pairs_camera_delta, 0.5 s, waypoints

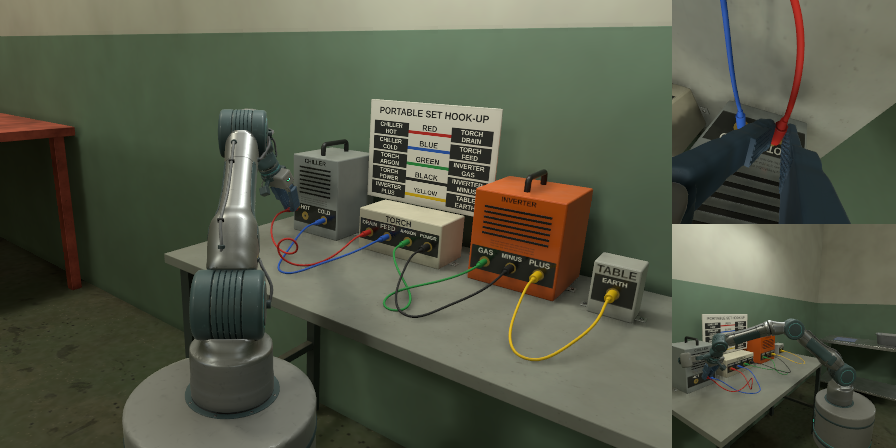R -146 -55 1718, 33 70 64, -78 -19 60, 13. Base. Camera 1405, 2 -96 -29

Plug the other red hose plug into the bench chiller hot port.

position x=-3 y=+32 z=+34 rotation rx=+0.7 ry=-1.7 rz=-0.3 grip=-13 | base forward=+0 left=+0 turn_left=+0.0
